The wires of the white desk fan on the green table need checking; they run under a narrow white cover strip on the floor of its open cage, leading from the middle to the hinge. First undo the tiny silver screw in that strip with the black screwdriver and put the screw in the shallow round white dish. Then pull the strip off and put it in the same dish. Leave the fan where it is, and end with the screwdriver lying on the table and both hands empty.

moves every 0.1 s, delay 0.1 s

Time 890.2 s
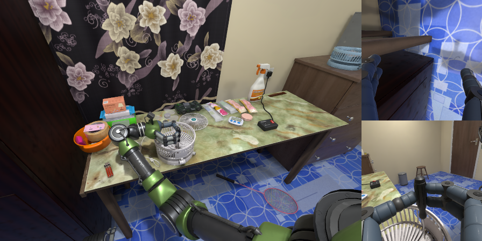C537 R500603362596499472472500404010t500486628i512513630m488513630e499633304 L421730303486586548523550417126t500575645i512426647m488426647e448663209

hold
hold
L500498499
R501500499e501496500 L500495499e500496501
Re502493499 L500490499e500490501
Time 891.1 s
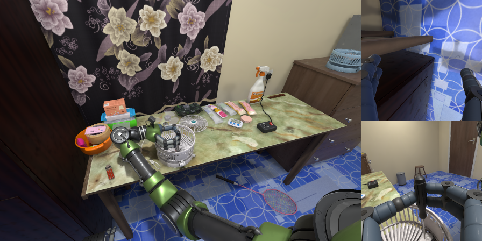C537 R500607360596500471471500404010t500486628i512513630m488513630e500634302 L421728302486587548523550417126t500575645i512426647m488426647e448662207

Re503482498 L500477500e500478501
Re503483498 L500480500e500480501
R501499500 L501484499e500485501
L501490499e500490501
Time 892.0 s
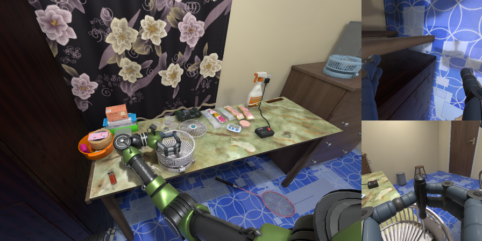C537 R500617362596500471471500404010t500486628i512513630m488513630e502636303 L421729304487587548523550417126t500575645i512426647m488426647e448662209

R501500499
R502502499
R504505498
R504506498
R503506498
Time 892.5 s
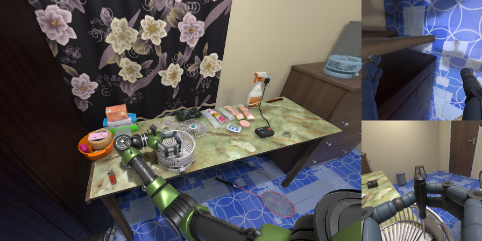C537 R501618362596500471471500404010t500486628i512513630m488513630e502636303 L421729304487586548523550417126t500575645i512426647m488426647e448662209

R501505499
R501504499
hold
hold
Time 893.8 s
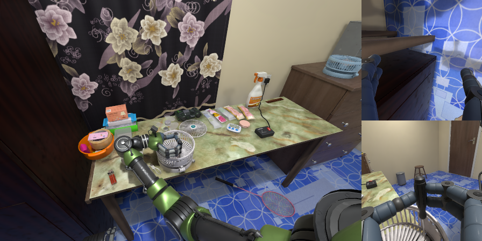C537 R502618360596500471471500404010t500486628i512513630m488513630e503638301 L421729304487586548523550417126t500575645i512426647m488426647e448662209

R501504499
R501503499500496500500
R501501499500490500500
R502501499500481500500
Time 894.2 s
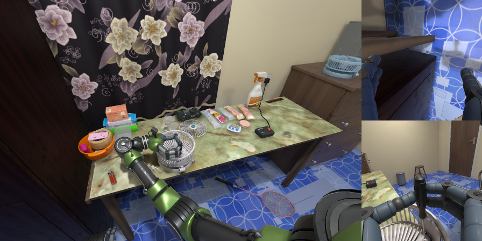C537 R502619360596500471471500404010t500485628i512513630m488512630e504638301 L421729304487586548523550417126t500575645i512426647m488426647e448662209

R502501499500473500500
R502501498500469500500
R502501498500467500500
R502501498500466500500t500515491i500490495m500490495
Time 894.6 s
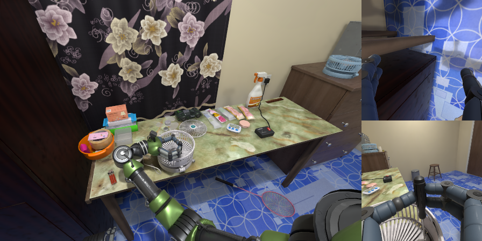C537 R502619361600500496496500400010t500485629i512512629m488512629e508646292 L421729304487586548523550417126t500575645i512426647m488426647e448662210

R502501499500465499500
R502501499500465499500
R503501499500465500500
R503501499500466500500t500516489i500491497m500491497
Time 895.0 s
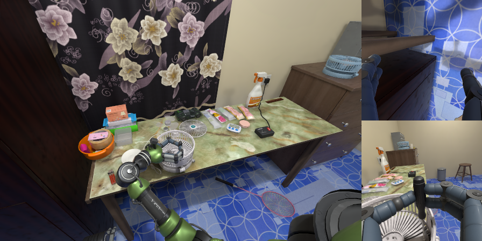C537 R500617363595500532532500405009t500484629i512511628m488511628e515653281 L418727306487586548522550416126t500575645i512426647m488426647e445661212

R503501499500466500500
R502501499501465500500
R502501499501465500500
R502501500500465500500
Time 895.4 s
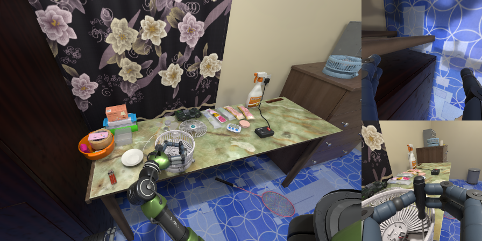C537 R500617364576500565565500424009t500484629i512511628m488511628e530660270 L418727307487586548522550416126t500575645i512426647m488426647e445661212

R502501500500466499500
R502501499500467500500
R502501499501468500500
R502501499501470500500
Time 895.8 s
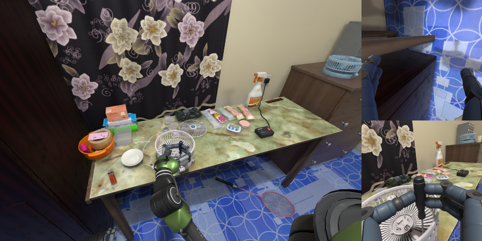C537 R500617365547500589589499453009t500484629i512511628m488511628e545662259 L418727307487586548522550416126t500575645i512426647m488426647e445661212

R502501499501473500500t500517488i500492498m500492497
R502501499500477501500
R501501499500479501500
R501501500500480500500
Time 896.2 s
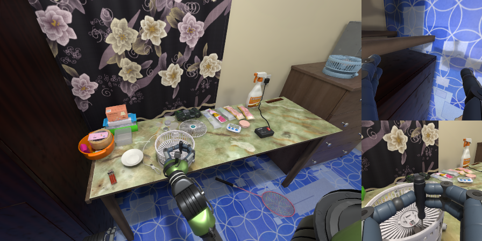C537 R501621363517500598598499483009t500485629i512512629m488511628e555665247 L420730304487586549522550416126t500575645i512426647m488426647e446664209

R501502500500480500500
R501502500500479500500
R501502500500477500500
R500501501500473500500
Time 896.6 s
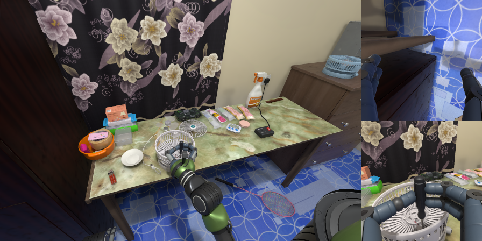C537 R499617366496501600600500504009t500485629i512512629m488511629e553661245 L418727307487586548522550416126t500575645i512426647m488426647e444661212

R500501501501470501500
R500500501501467501500
R500500500501466501500t500517487m500492497
R501500500501465500500
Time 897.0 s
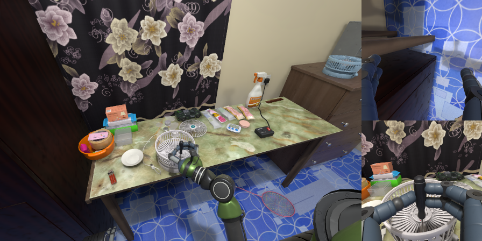C537 R498618366466501594594500534009t500485629i512512629m488511629e548661248 L418727307487586549522550416126t500575645i512426647m488426647e444661212

R501500500501465500500
R501500501501465500500
R501501501500465500500t500515488i500489495
R501501501500465500500t500514490m500489495
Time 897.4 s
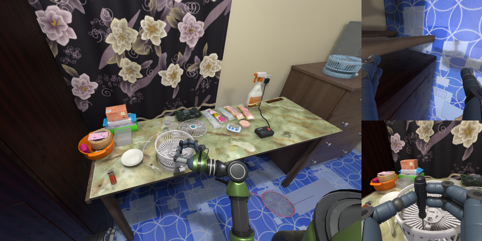C537 R499621363433500574574500567009t500486627i512514631m488513630e548665260 L420730304487586548522550416126t500575645i512426647m488426647e446664209

R501501501500467500500
R501501500500471500500
R501500500500477500500t500513492i500487493m500488493
hold
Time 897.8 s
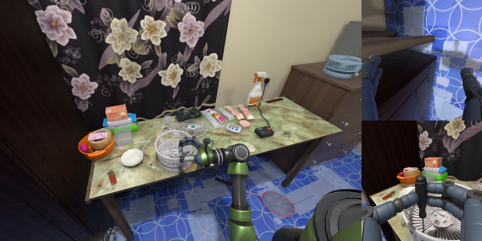C537 R498621363411500546546500589009t500487626i512514631m488513631e550662278 L420730304487586548522550416126t500575645i512426647m488426647e446664209

hold
R501501499500497500500
hold
hold
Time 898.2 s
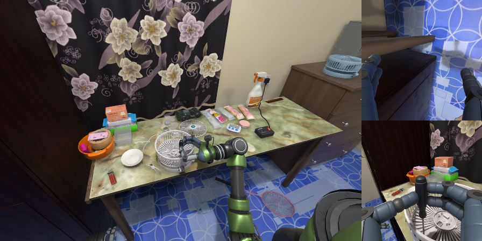C536 R499615365406500533533500594009t500487626i512514631m488513631e553655288 L422725305486586548524550417126t500575645i512426647m488426647e450658211

Rt500512493i500487492
R500498500
R500494500
R498492501500503500500
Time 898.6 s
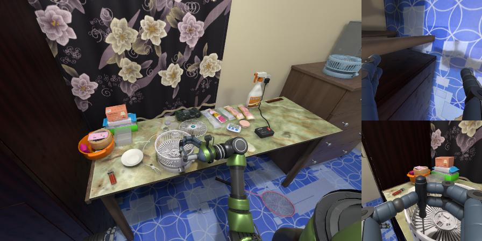C537 R499620363406500534534500594009t500487626i512514631m488513631e551660284 L420730304487586548522550416126t500575645i512426647m488426647e446664209

R495493503501508500500
R493496503500518500500
R495498502500530500500t500512494i500487492m500487492
R498499499500541500500
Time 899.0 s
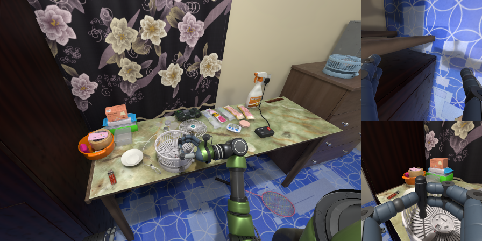C536 R498613367410500543543500590009t500487626i512514631m488513631e553655286 L422725305486587548524550417126t500575645i512426647m488426647e450658210

R500499497501548500500
R502499496501551500500
R502499496501551500500
R503498495501548500500
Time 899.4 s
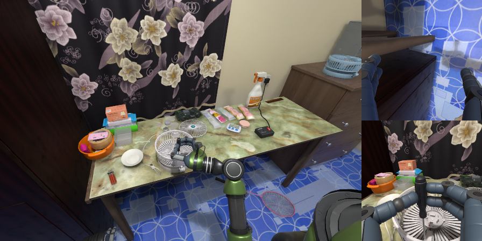C537 R497619365445501583583500555009t500487627i512514631m488513631e548665259 L420730304487586548522550416126t500575645i512426647m488426647e446664209

R503497495501541500500
R502496495502535500500
R501496496502531500500
R500496496502529500500
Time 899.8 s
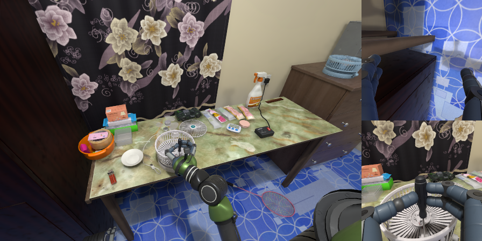C537 R499620365488502599599499512009t500487627i512514631m488513631e552665245 L420730304487586548522550416126t500575645i512426647m488426647e446664209

R499497496502528500500
R499497497502529500500t500511494i500486491m500487491
R500497497501530501500
R500497498501534501500
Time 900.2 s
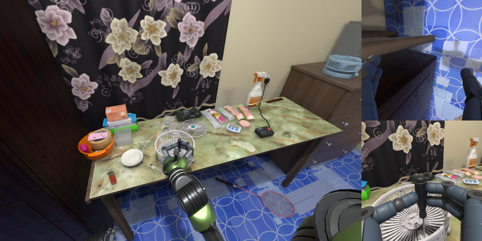C537 R499619364519501598598499481009t500487627i512514631m488513631e553665249 L420730304487586548522550416126t500575645i512426647m488426647e446664209

R500497498501539501500
R500497498501545500500
R500497497502550500500
R499497496502553500500
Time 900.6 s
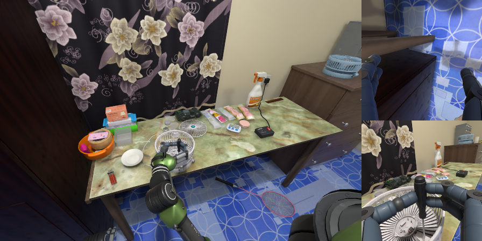C537 R500619364559501581581498441009t500486628i512513630m488512630e541665261 L420730304487587548522550416126t500575645i512426647m488426647e446664209

R498496496502554501500
R498496496501554501500
R498496497501554501500
R498497498501553500500
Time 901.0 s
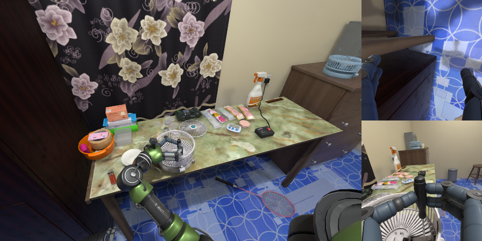C537 R501618364594500534534500406009t500486628i512513630m488512629e519656279 L421729304486587548523550417126t500575645i512426647m488426647e448662210

R498498499501548500500t500513492i500488493m500489494
R499498499500541500500
R500499499500530501500
R501499499500520501500
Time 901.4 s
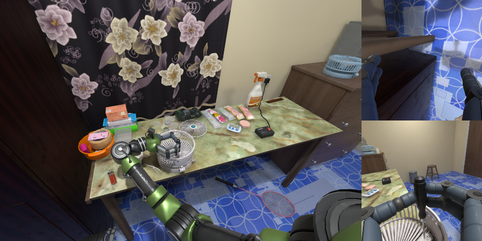C537 R500617362599499483483500401009t500486628i512513630m488512629e505642296 L421729304487587548523550417126t500575645i512426647m488426647e448662209

R501499499
hold
hold
hold
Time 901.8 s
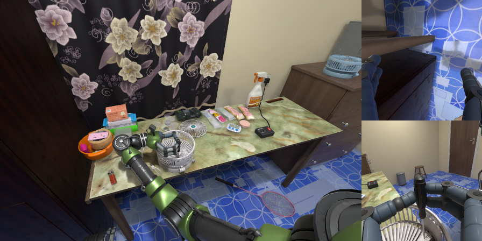C537 R500617362596500470470500404009t500486628i512513630m488512629e502636302 L421729304487586548523550417126t500575645i512426647m488426647e448662209

R504500497
R507501494
R507502494
R504502496
R502503498
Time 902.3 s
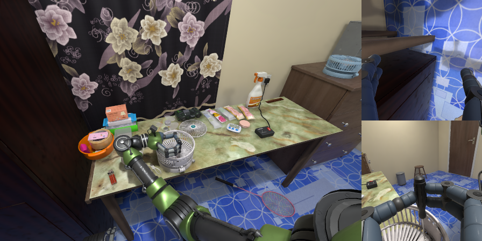C537 R501617361596500470470500404009t500486628i512513630m488512629e503637301 L421729304487586548523550417126t500575645i512426647m488426647e448662209

R501503499
R501504499
R501504499
R501503499500495500500
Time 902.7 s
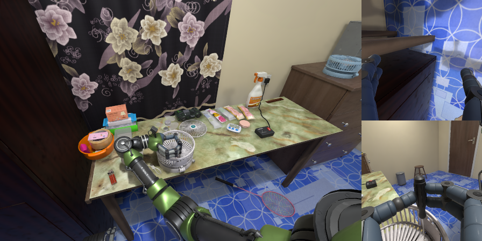C537 R502619360596500470470500404009t500486628i512513630m488512629e503638301 L421729304487586548523550417126t500575645i512426647m488426647e448662209

R501502499500490500500
R501501499500481500500
R502501499500474500500
R502501498500469500500
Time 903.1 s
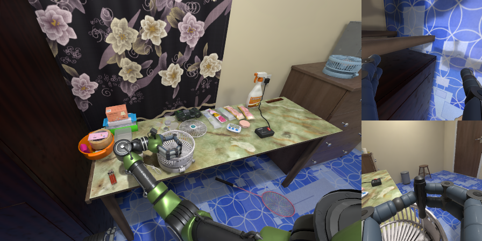C537 R502619361598500479479500402009t500486628i512513629m488512629e505641298 L421729304487586548523550417126t500575645i512426647m488426647e448662210

R503501498500467500500
R503501498500466500500
R503501499500465499500
R503502499500465499500
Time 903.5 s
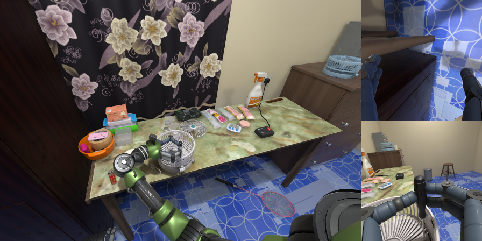C537 R500617363599501513513500401009t500486628i512513629m488512629e509649287 L418727306487586548522550416126t500575645i512426647m488426647e445661212

R502502499500465499500
R503501499500466500500
R503501499500466500500
R502501499500465500500
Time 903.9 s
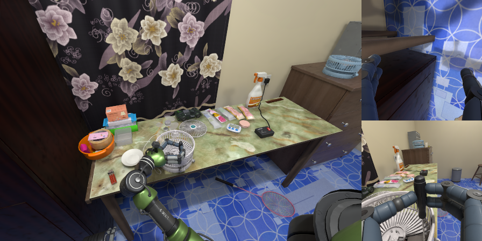C537 R500617364587500550550500413009t500486628i512513629m488512629e522657276 L418727307487586548522550416126t500575645i512426647m488426647e445661212

R502502499500465500500
R502502499500465500500
R503502500500466500500
R502502500500467500500
